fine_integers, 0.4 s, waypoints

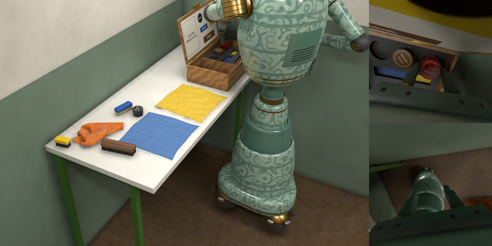R 106 -291 32, 0 0 -100, -77 -64 0, 64. L 517 -24 107, -1 0 -100, 58 -82 0, 53. Base. Camera -1387 1198 1075, 73 -37 -57, -45 -89 0
10608,-29109,3221,28459,-13247,-11,6395,51668,-2399,10697,29933,9522,-96,5297,0,0,0

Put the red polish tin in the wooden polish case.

10597,-29088,3226,28460,-13249,-11,6395,51658,-2454,9848,29921,9521,-74,4299,0,2,0
